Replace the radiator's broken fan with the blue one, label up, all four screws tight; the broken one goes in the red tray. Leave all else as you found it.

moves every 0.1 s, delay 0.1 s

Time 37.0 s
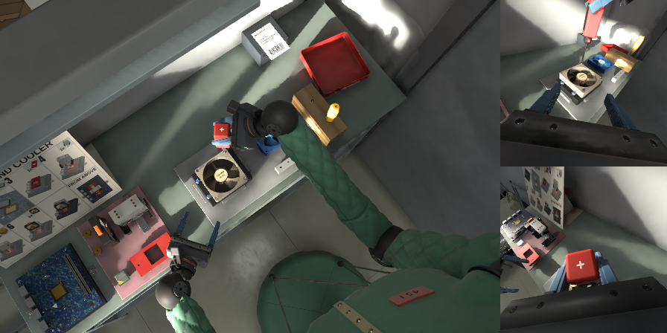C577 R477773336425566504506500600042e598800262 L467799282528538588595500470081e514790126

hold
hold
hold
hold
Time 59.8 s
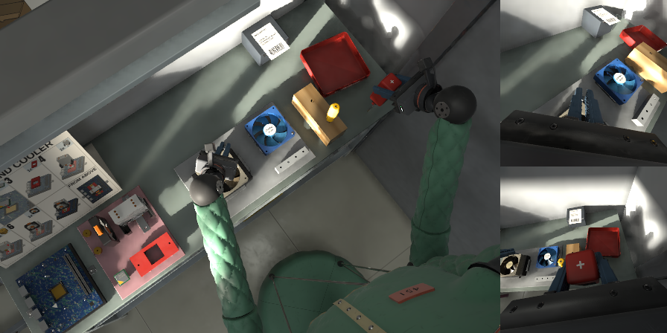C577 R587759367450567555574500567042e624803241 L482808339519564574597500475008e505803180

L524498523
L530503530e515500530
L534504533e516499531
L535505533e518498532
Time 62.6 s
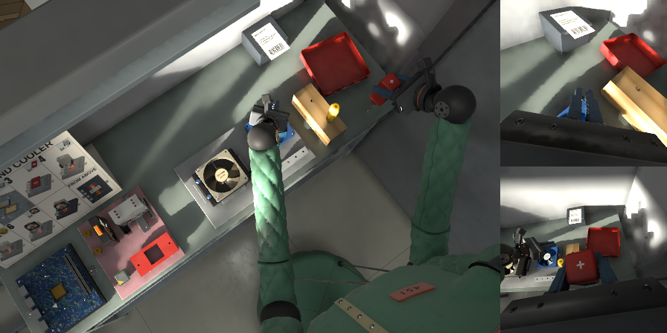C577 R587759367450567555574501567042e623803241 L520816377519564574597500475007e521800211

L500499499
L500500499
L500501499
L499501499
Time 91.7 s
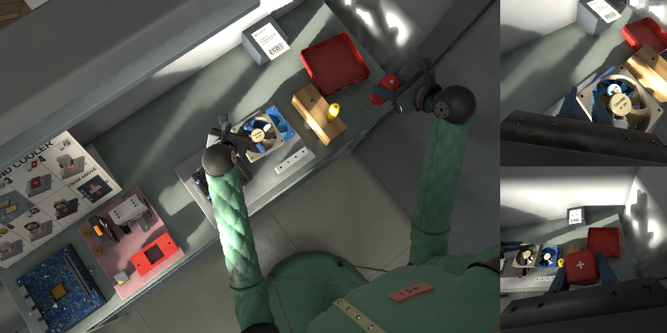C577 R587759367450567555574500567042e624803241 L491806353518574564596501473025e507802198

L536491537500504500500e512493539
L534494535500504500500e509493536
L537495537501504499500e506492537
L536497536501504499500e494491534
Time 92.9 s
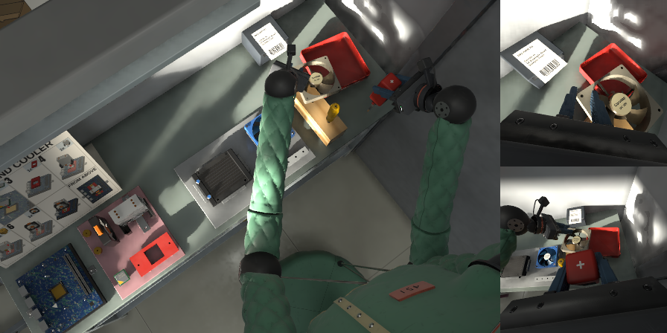C577 R587759367450567555574500567042e624803240 L538804402529574561590501456025e507789243

L533512533500505500500e499476541
L532515533500504500500e500474541
L533517533500504499500e501471543
L529519528500504499500e497470541
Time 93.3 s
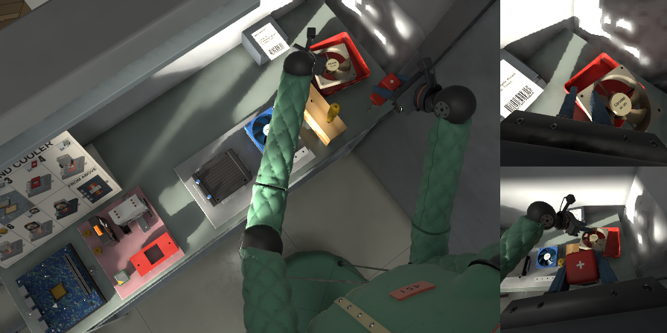C577 R587759367450567555574500567042e624803240 L553810417532575558587502450025e507780259

L522517521e500473534
L512513513e500480524
L505508505501501499500e499487515
hold
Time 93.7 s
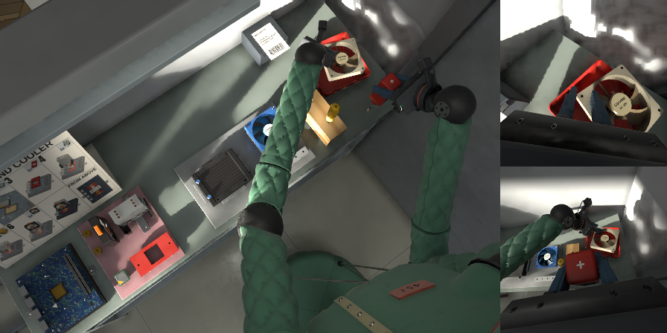C577 R587759367450567555574501567042e623803240 L562817426534574557585501448025e507771272

L499499498
hold
hold
hold
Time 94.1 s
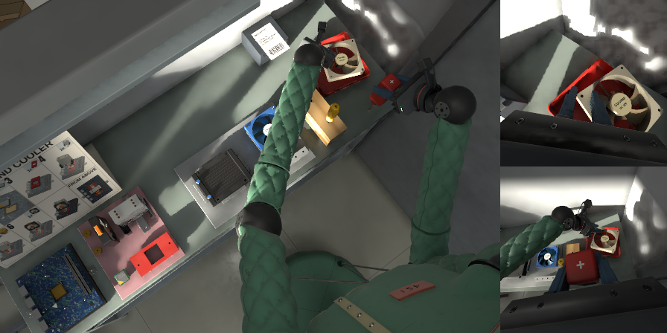C577 R587759367450567555574500567042e623803240 L562818425535574558585501447025e506770272

hold
L499497498
L498496498
hold
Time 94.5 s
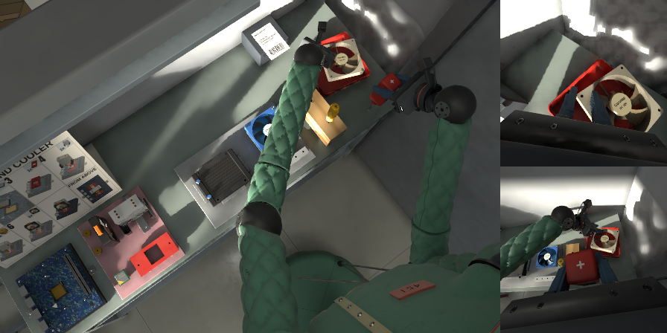C577 R587759367450567555574501567042e624803240 L562818425535574558585501447025e505770272

hold
hold
L500500498499498500500
L499504498500497500500
L498509498500497499500
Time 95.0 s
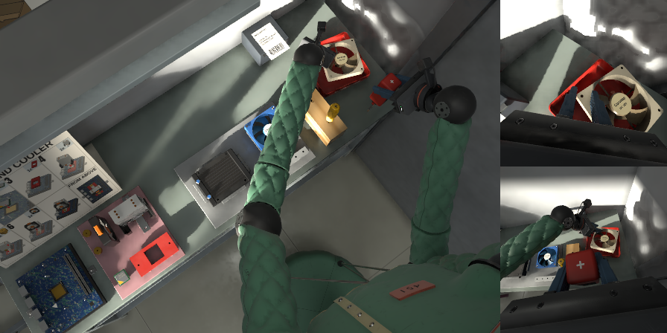C577 R587759367450567555574501567042e624803240 L561819425533574558586501449025e506770272

L498513497500497499500
L499514498
L500516498e505496506
L500513498e500494508
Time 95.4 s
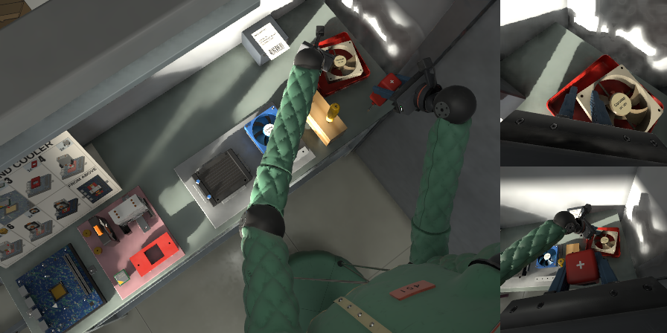C577 R587759367450567555574500567042e624803240 L561824425532574559587501452025e508771271

L499509498e498493508
L498504498e499493507
L499501498e501494507
L500500498
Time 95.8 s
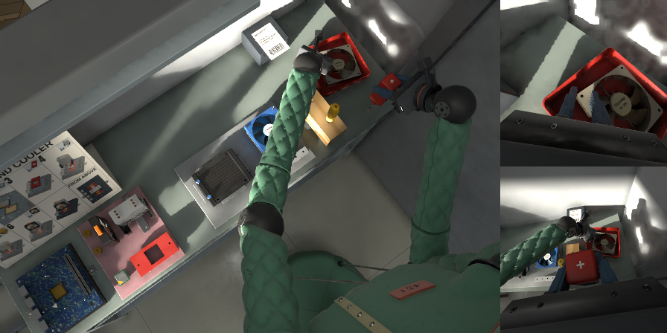C577 R587759367450567555574500567042e623803240 L561829425532574559587501452025e507770272

hold
hold
L500498499
hold
hold
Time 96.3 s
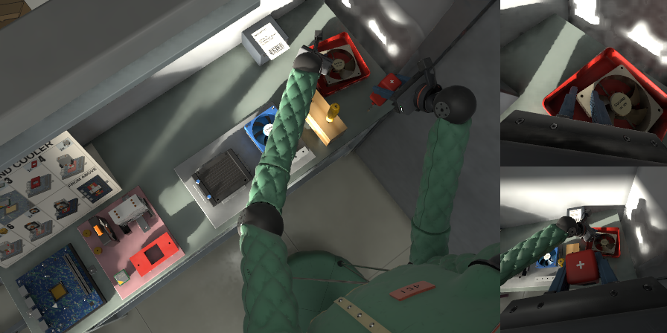C577 R587759367450567555574501567042e623803240 L561829425532574559587501451025e507770273

hold
L500497498
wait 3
L500497499500500500510
L500498499500500500509
hold
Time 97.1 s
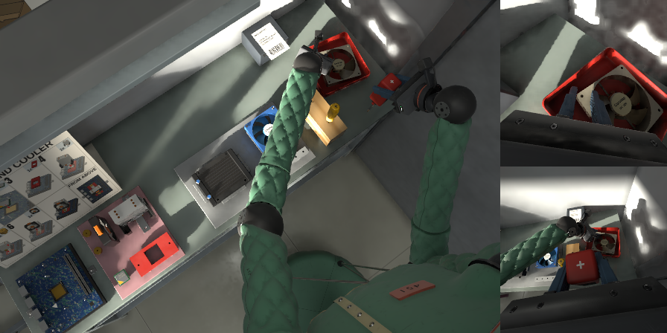C577 R587759367450567555574501567042e623803240 L561829425532574559587501452029e507770273

L499498498
hold
L499497498
L500495498
L498490497
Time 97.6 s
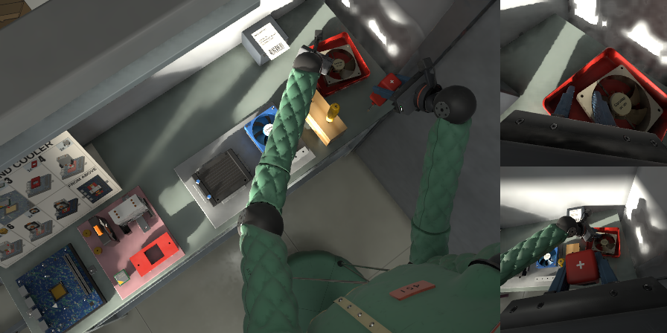C577 R587759367450567555574501567042e623803240 L561829425532574559587501452034e507770272

L496483495501499500500
L490478488501498500500
L483475479501497500500e501519476
L474476471502495499500e511528464
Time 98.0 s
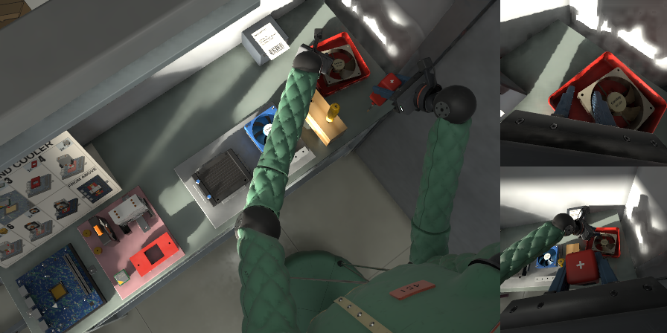C577 R587759367450567555574501567042e623803240 L559823423531574560588501453034e504773269

L470477466502494499500e513529459
L466483463502494499500e507526459
L465490463502494499500e502523460
L463496462503494499500e504521458
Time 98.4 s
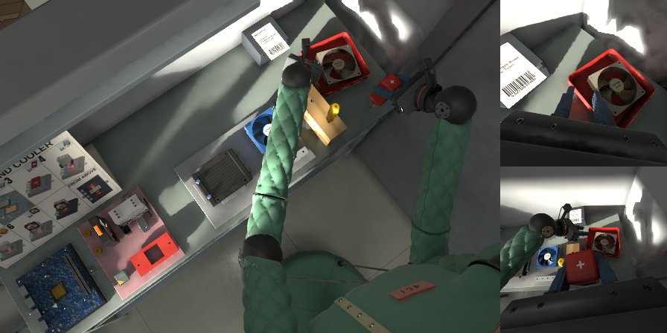C577 R587759367450567555574500567042e624803240 L547814410527572564591501460034e507785251

L463498462503494500500e506519459
L463500460502494500500e511518459
L464500461502494499500e516516461
L464502461502494499500e520513461
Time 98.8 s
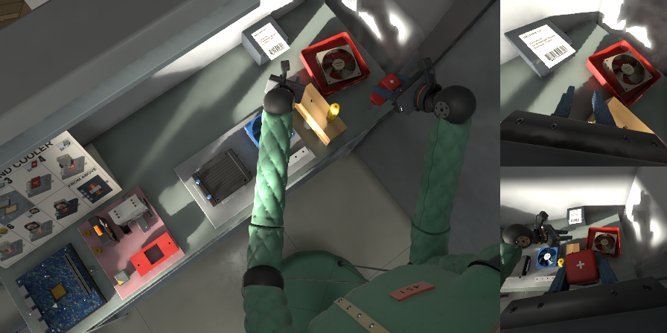C577 R587759367450567555574501567042e624803241 L529813392522569569595501469034e511796227

L464504461502494499500e522511463
L463507461502494499500e523509464
L463508461502494500500e524507466
L464509461502494500500e519505468
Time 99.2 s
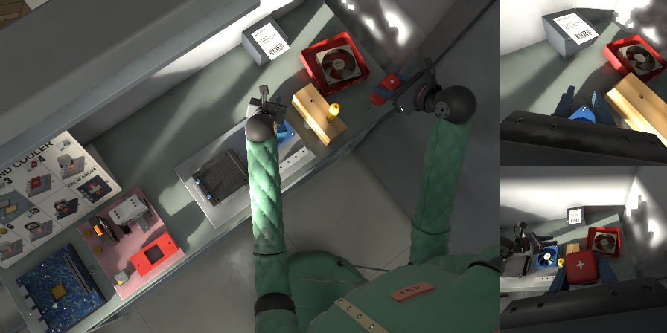C577 R587759367450567555574501567042e624803241 L516815378518567572597500476034e518800215

L466508463502495499500
L472506470502496499500
L479504479501497500500
L490502489501498500500
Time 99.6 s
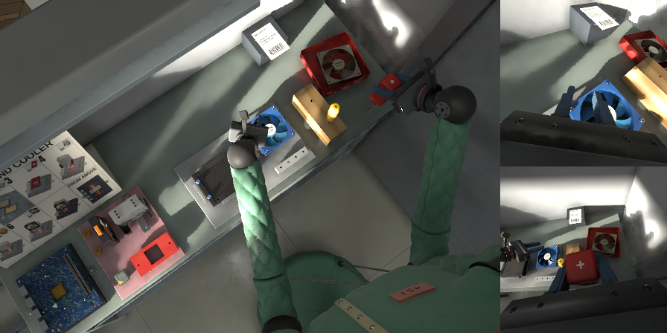C577 R587759367450567555574501567042e623803241 L502818364513565575599500483034e522802201

L496501495
hold
L500498499
hold
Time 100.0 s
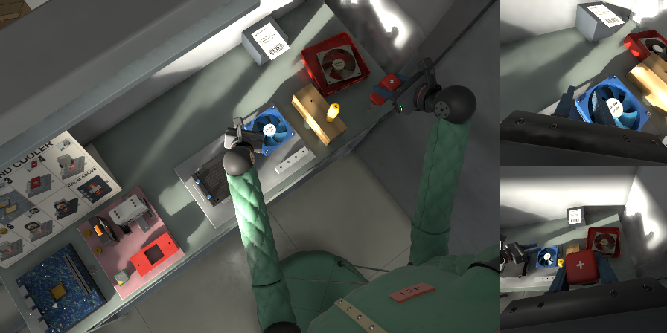C577 R587759367450567555574501567042e624803241 L499819361512564576599500484034e522802198

L500500498
L500503499
L500508499
L500512499e497500501
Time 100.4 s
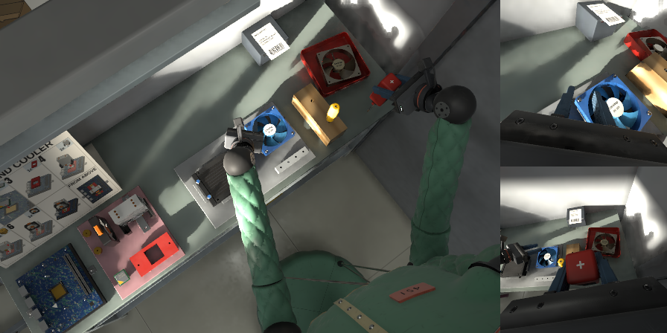C577 R587759367450567555574500567042e624803241 L499821361512564576599500484034e522802198

L500511499e497500501
L500509499e498500502
L500505499e499500502
Le498500502
